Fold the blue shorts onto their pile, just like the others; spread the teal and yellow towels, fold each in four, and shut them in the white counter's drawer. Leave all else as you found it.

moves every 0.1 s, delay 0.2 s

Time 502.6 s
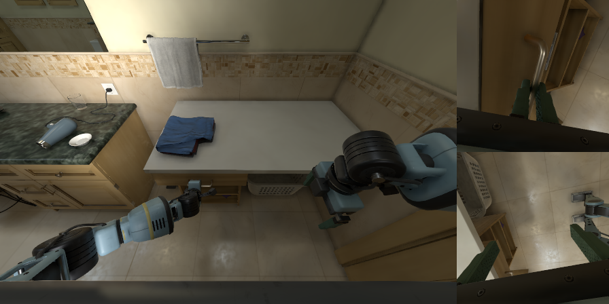C546 R561605298500600509501509400110e632550265 L463669355500564577500577436011e407607269 E500546

L499501509
L499501511
L500501501500500500500
hold
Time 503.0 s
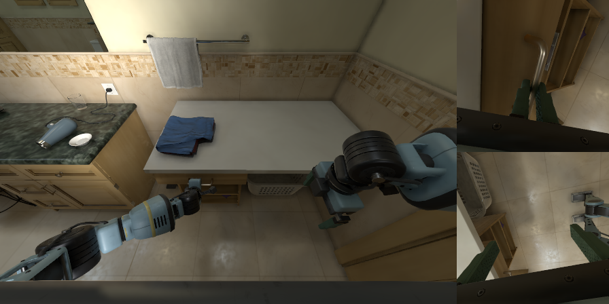C546 R561605298500600509501509400110e632550265 L463669356499564577500577436011e408606270 E500546

hold
hold
hold
L500500501500500500520
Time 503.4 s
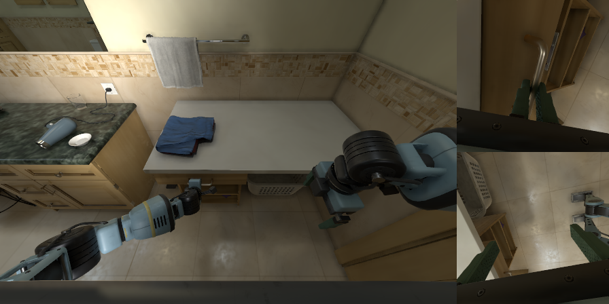C546 R561605298500600509501509400110e632550264 L463669356499564577500577436011e408606269 E500546

hold
hold
hold
hold
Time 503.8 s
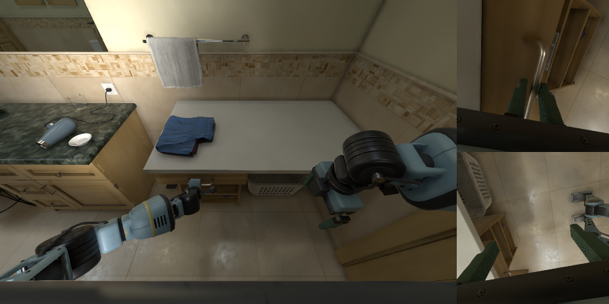C546 R561605298500600509501509400110e632550264 L463669356499564577500577436031e408606269 E500546

hold
L500496494
L500491488500500499540
L500485482500500499540
L499482477499500500540
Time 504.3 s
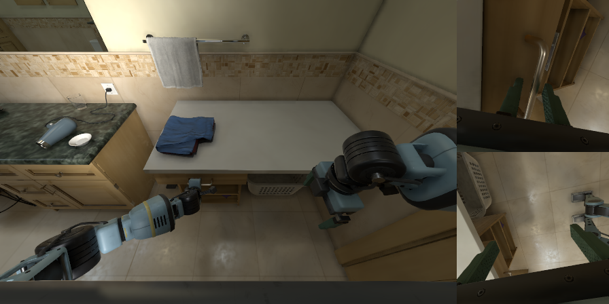C546 R561605298500600509501509400110e632550264 L463668354499564577500577436031e406606268 E500546

L498481474497500500540
L495481474495500500540
L491481475495500500537
L488482475495500500500e478488494
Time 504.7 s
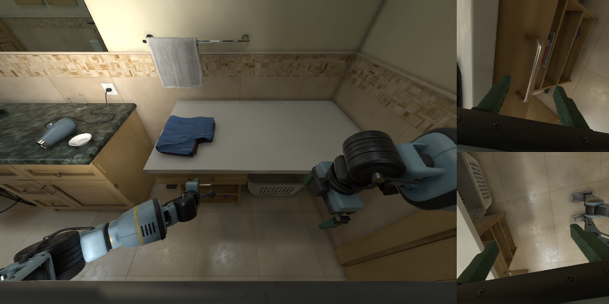C546 R561605298500600509501509400110e632550264 L463660344500566575500575434080e398604264 E500546

L487483475494500500500e478487495
L486483476494500500500e479488493
L485485476493500500500e480488492
L484485476493499500500e480486493
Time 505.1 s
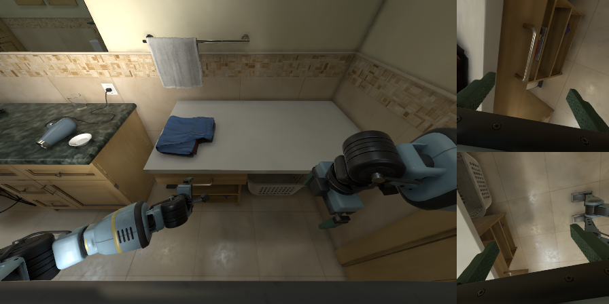C546 R561605298500600509501509400110e632550264 L457652332500573569500569427110e388599261 E500546

L483486477492499500500
L481487477492500500500
L479487477492500500500
L479489478492500500500
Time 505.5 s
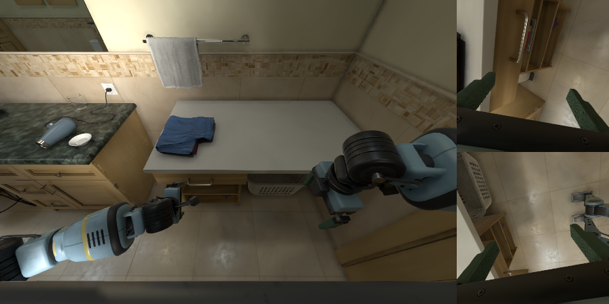C546 R561605298500600509501509400110e632550264 L450645322500580560500560420110e379593257 E500546

L482491483493500499500
L487493488495500500500
L494496494
hold
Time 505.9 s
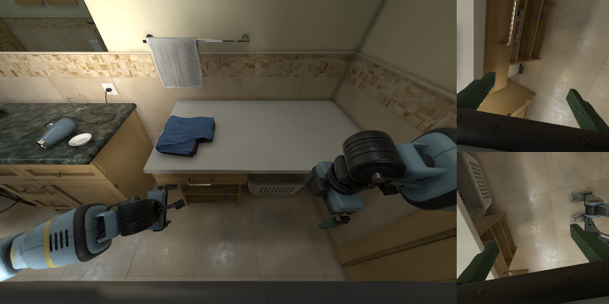C546 R561605298500600509501509400110e632550264 L442641313500586551500551414110e372586253 E500546

hold
hold
hold
hold
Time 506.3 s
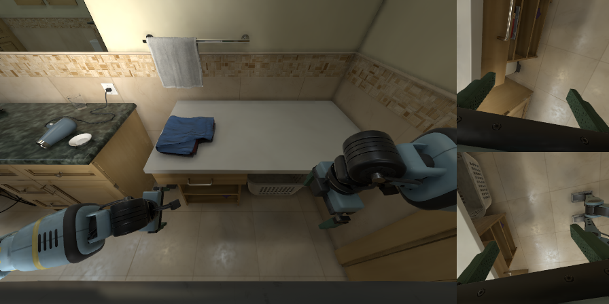C546 R561605298500600509501509400110e632550264 L441640312500586550500550414110e371586253 E500546

hold
hold
hold
hold
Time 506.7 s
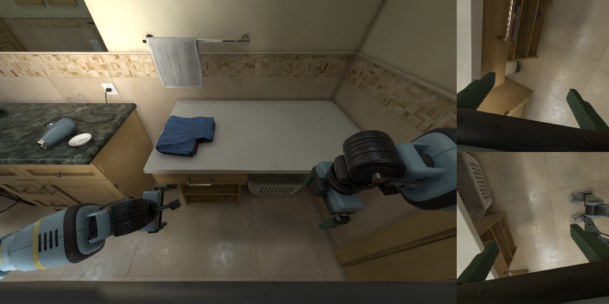C546 R561605298500600509501509400110e632550264 L441640312500586550500550414110e371586253 E500546

hold
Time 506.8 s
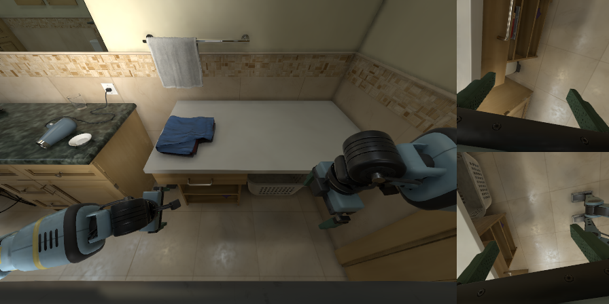C546 R561605298500600509501509400110e632550264 L441640312500586550500550414110e371586253 E500546

hold
hold
hold
hold
hold
hold
hold
hold
hold
hold
L499500500
done
